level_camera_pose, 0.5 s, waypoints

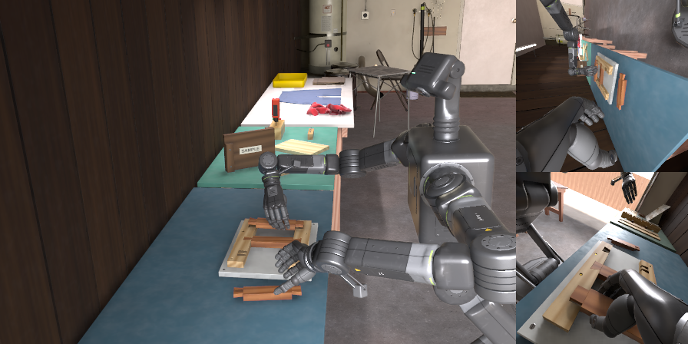R 70 787 1670, 29 96 -4, -12 -1 -99, 36, tips 16 21 124, 21 71 125, 4 71 126, -12 71 122, -27 70 109. L 34 650 1064, -72 67 19, -26 0 -97, 62, tips 15 -8 125, 21 -85 125, 4 -86 126, -12 -85 122, -28 -87 109. Base. Camera 842, -1 34 94, 100 4 0
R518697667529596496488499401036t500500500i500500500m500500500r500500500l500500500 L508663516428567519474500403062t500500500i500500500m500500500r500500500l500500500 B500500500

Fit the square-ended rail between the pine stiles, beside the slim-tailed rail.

R518698668528596495488499401021t500526493i500486497m500492498r500496499l501498500 Li500499500m500499500
